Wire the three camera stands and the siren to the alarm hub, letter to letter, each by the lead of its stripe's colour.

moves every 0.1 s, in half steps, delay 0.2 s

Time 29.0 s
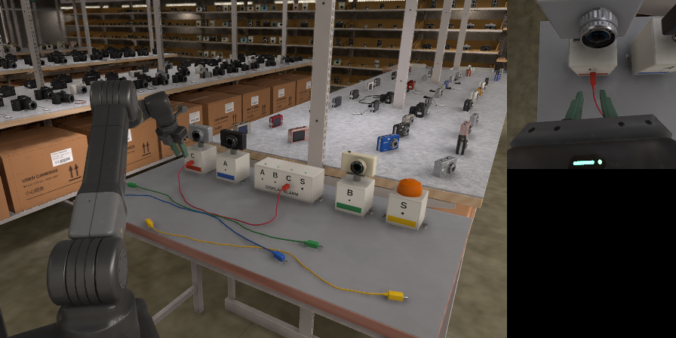C520 R433614602520590538589500453030e417540491

R469494479500462500500
R469492479500462500500
R469494479500462500500
R469494477500462500500
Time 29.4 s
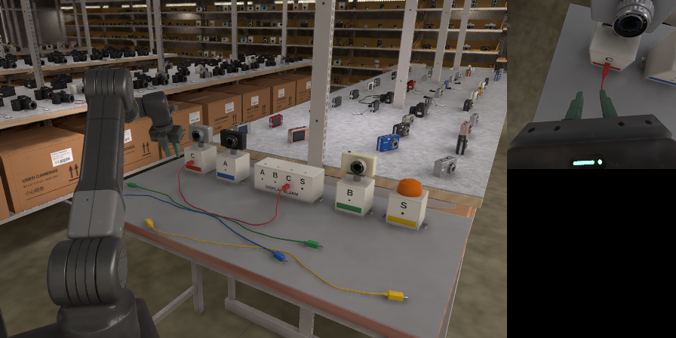C520 R426613598508590542598500481030e417533485

R469496477500462500500
R469496477500462500500
R471502477500462500500
R471502477500462500500
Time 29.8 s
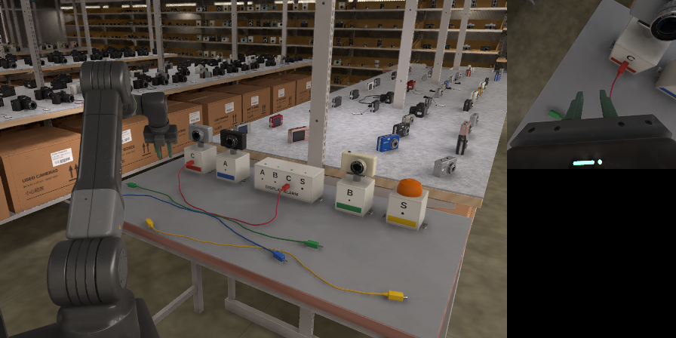C520 R419612594496590543599500511030e417528481

R469504477500462500500
R469508475498462502500
R469512475498462502500
R471512475500462500500
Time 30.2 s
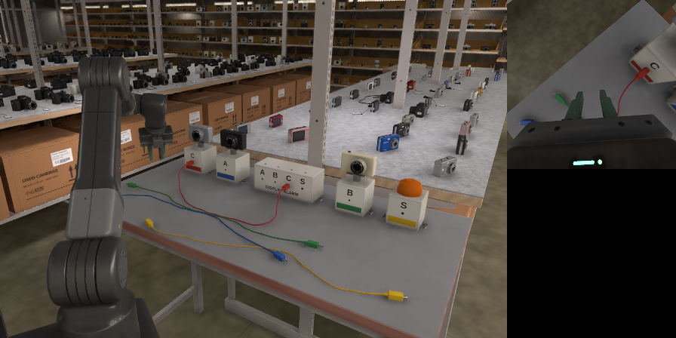C520 R413613589484590540592499539030e417526479

R471514475500462500500
R471516475500462500500
R471518475500460500500
R471518475500462500500
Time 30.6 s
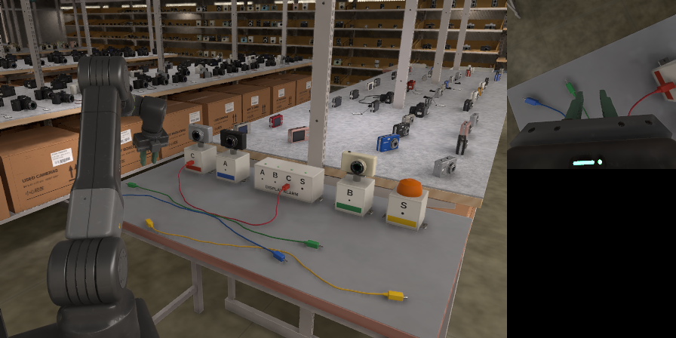C520 R406616584473591533577500564030e417526479

R473518477500464500500
R475516477500468500500
R483510483500478500500
R491504488500486500500
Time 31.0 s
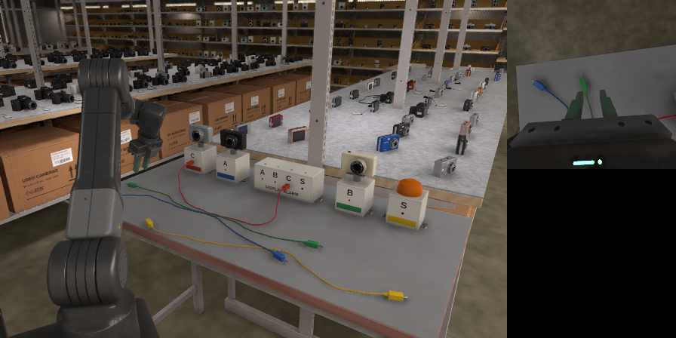C520 R399620579465591523555500583030e416527480

R496500494
R500498496500498500500
R500498498
hold
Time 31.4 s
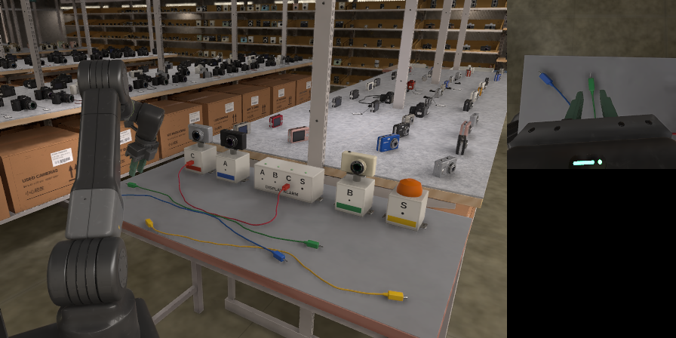C520 R397622576462591519545500589030e416528480

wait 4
R494510502
R488524505
R482540509
R477548511500498502500
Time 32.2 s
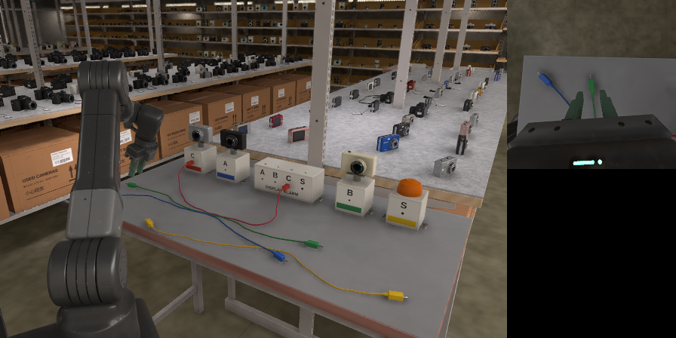C520 R396624577462591519545500590030e416529481

R482544507
R488532503500500500500
R494514502
hold
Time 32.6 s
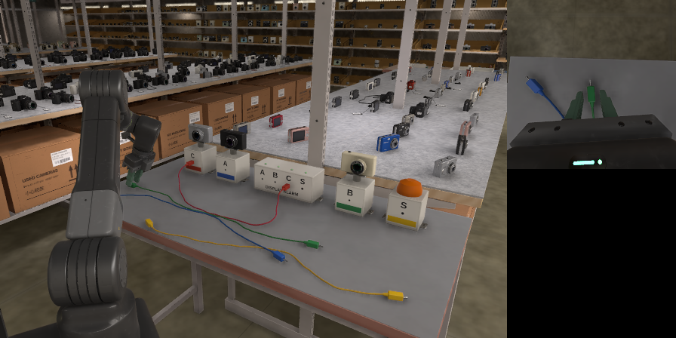C520 R392634579462591518544501590030e413534486

hold
R500498498500500500470
hold
hold
hold
